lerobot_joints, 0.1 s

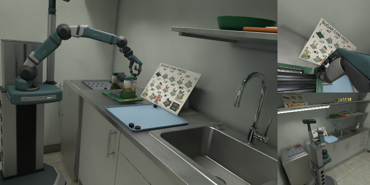R joints -64 31 68 43 2, 346 617 1098, -2 2 -100, 47 88 1, 10, tips 15 30 124, 16 65 125, 6 45 63. Torso joints 571. Base. Camera 1587 -317 1371, -76 60 -25, 59 80 12
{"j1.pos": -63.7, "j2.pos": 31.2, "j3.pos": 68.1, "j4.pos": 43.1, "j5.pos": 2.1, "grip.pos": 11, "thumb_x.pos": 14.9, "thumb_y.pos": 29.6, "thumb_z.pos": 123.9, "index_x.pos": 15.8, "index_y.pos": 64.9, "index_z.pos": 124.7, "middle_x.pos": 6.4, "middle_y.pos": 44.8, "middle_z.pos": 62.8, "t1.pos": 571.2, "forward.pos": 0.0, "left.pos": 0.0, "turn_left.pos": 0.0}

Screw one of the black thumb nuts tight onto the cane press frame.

{"j1.pos": -63.7, "j2.pos": 33.6, "j3.pos": 63.0, "j4.pos": 49.6, "j5.pos": 1.6, "grip.pos": 0, "thumb_x.pos": 14.8, "thumb_y.pos": 33.6, "thumb_z.pos": 122.9, "index_x.pos": 16.3, "index_y.pos": 61.4, "index_z.pos": 124.2, "middle_x.pos": 6.4, "middle_y.pos": 44.8, "middle_z.pos": 62.7, "t1.pos": 571.0, "forward.pos": 0.0, "left.pos": 0.0, "turn_left.pos": 0.0}
